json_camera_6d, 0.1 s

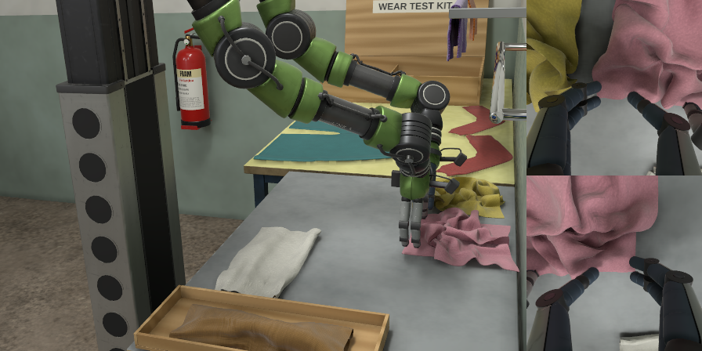R 307 119 1323, 5 94 34, -36 34 -87, 42, tips 0 -30 145, 12 29 147, -12 29 146. L 360 70 1449, 5 94 34, -29 34 -90, 35, tips 0 27 145, 12 -26 147, -12 -26 147. Base. Camera 1405, -5 -94 -34
{"right": {"position": [0.307, 0.119, 1.323], "rotation": [0.932, 0.079, -0.354, -0.359, 0.336, -0.871], "gripper": 0.042, "thumb": [0.000, -0.030, 0.145], "index": [0.012, 0.029, 0.147], "middle": [-0.012, 0.029, 0.146]}, "left": {"position": [0.360, 0.070, 1.449], "rotation": [0.956, 0.052, -0.290, -0.290, 0.335, -0.896], "gripper": 0.035, "thumb": [0.000, 0.027, 0.145], "index": [0.012, -0.026, 0.147], "middle": [-0.012, -0.026, 0.147]}, "base": [0.000, 0.000, 0.000]}

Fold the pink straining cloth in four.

{"right": {"position": [0.307, 0.128, 1.326], "rotation": [0.932, 0.079, -0.354, -0.359, 0.336, -0.871], "gripper": 0.042, "thumb": [0.000, -0.029, 0.145], "index": [0.012, 0.028, 0.147], "middle": [-0.012, 0.028, 0.146]}, "left": {"position": [0.360, 0.080, 1.453], "rotation": [0.956, 0.053, -0.290, -0.291, 0.326, -0.899], "gripper": 0.035, "thumb": [0.000, 0.027, 0.146], "index": [0.012, -0.026, 0.147], "middle": [-0.012, -0.025, 0.146]}, "base": [0.000, 0.000, 0.000]}
